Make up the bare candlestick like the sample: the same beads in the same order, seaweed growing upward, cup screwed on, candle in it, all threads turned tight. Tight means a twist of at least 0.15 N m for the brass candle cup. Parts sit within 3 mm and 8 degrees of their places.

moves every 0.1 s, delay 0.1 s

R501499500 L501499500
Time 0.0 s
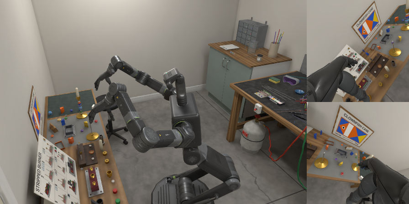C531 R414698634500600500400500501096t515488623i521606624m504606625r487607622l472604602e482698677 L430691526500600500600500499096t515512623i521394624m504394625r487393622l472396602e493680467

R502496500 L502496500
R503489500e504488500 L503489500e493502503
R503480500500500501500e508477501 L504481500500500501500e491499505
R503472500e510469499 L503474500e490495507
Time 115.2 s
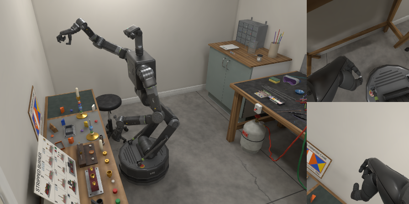C531 R325640713467590471422457455022t516521606i517572608m506543574r490540566l478539560e379660793 L427826651529587539581456538002t515465624i516441625m507455563r490457556l478458551e510758630

L489464532506519504500
L490464531506520505500
L491464530505520505500
L492464529505519506500
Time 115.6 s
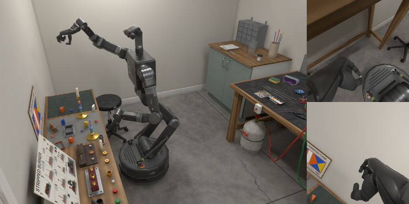C531 R325640713467590471422457455022t516521606i517572608m506543574r490540566l478539560e379660793 L422810665534586537591460508002t515465624i516441625m507455563r490457556l478458551e504758626

L493463529504519506500
L494463528504519507500
L493462527504518507500
L493462526504518508500
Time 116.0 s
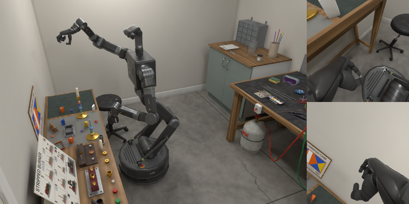C531 R325640713467590471422457455022t516521606i517572608m506543574r490540566l478539560e379660793 L420798675535588533594468486002t515465624i516441625m507455563r490457556l478458551e499758625

R500499499 L493462526503518509500
L493461525503518510500
L492460525503517511500
L490459525503517512500
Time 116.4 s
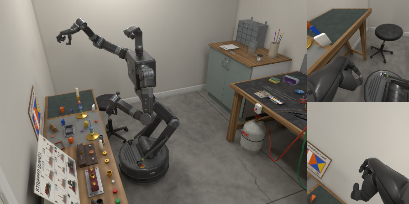C531 R325640713467590471422457455022t516521606i517572608m506543574r490540566l478539560e379660793 L417783684531591528591480462002t515465624i516441625m507455563r490457556l478458551e490758624

L489458525502516513500
L487457524502515513500
L484457522502514514500
L478457520502512515500
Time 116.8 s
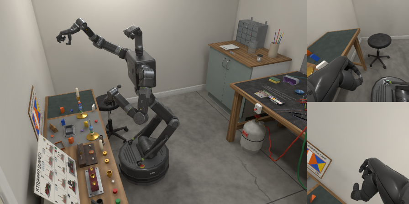C531 R325640713467590471422457455022t516521606i517572608m506543574r490540566l478539560e379660793 L412767694521595525582497443002t515465624i516441625m507455563r490457556l478458551e478758626

L472459516502509516500
L465463511501507516500
L459469506499506516500
L455476501497504516500
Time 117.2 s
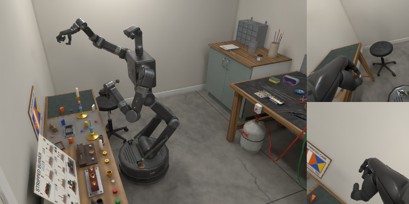C531 R325640713467590471422457455022t516521606i517572608m506543574r490540566l478539560e379660793 L399752700504597525573514433002t515465624i516441625m507455563r490457556l478458551e463755629

L453482499495503516500
L451487498493504517500e469479493
L451491498491505517500e470477491
L453494497489505517500e473477492
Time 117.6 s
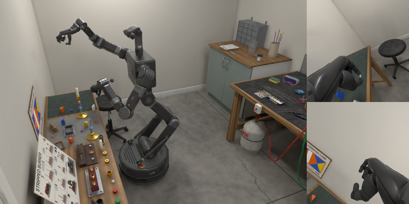C531 R325640713467590471422457455022t516521606i517572608m506543574r490540566l478539560e379660793 L379746700484597517565524428002t515465624i516441625m507455563r490457556l478458551e450749629

L456496499489505517500e474476493
L458498500488505516500e476477495
L460500500487505515500
L462502502486505515500
